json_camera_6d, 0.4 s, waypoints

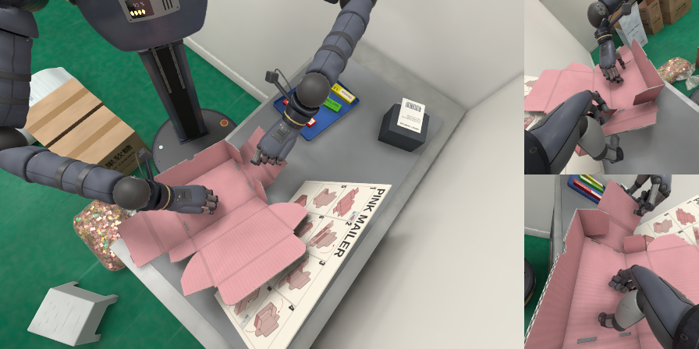R -189 79 749, -6 35 94, 98 -15 12, 54, tips 15 13 124, 21 82 126, 4 82 125, -12 83 121, -27 85 109. L 16 -56 715, -8 34 94, 67 -68 30, 29, tips 15 -16 107, 16 -77 107, 6 -44 72, -10 -40 63, -21 -39 58. Camera 1617, 7 -34 -94
{"right": {"position": [-0.189, 0.079, 0.749], "rotation": [-0.178, -0.926, 0.334, 0.982, -0.146, 0.119], "gripper": 0.054, "thumb": [0.015, 0.013, 0.124], "index": [0.021, 0.082, 0.126], "middle": [0.004, 0.082, 0.125], "ring": [-0.012, 0.083, 0.121], "little": [-0.027, 0.085, 0.109]}, "left": {"position": [0.016, -0.056, 0.715], "rotation": [-0.742, -0.647, 0.175, 0.666, -0.683, 0.301], "gripper": 0.029, "thumb": [0.015, -0.016, 0.107], "index": [0.016, -0.077, 0.107], "middle": [0.006, -0.044, 0.072], "ring": [-0.010, -0.040, 0.063], "little": [-0.021, -0.039, 0.058]}}

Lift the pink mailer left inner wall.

{"right": {"position": [-0.196, 0.083, 0.763], "rotation": [-0.178, -0.929, 0.325, 0.982, -0.145, 0.122], "gripper": 0.064, "thumb": [0.016, 0.004, 0.124], "index": [0.022, 0.083, 0.125], "middle": [0.004, 0.083, 0.125], "ring": [-0.012, 0.083, 0.121], "little": [-0.027, 0.085, 0.109]}, "left": {"position": [0.021, -0.057, 0.710], "rotation": [-0.733, -0.656, 0.178, 0.674, -0.668, 0.314], "gripper": 0.029, "thumb": [0.016, -0.016, 0.107], "index": [0.016, -0.077, 0.107], "middle": [0.006, -0.043, 0.074], "ring": [-0.010, -0.039, 0.066], "little": [-0.021, -0.039, 0.060]}}
